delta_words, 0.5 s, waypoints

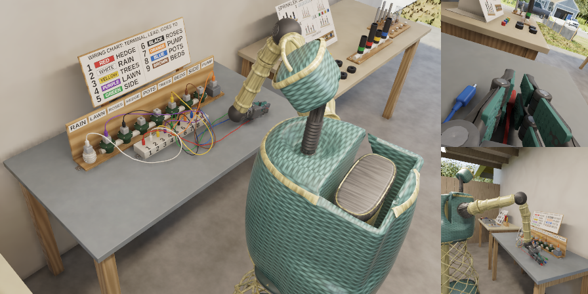R 289 1324 1861, 65 31 69, 73 0 -69, 12. Base. Camera 1355, 3 65 76, 100 -5 0

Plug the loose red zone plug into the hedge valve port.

R left 100 up 135 near 42 tipnear 16 cw 4 tipleft 16 close 12 B500500500
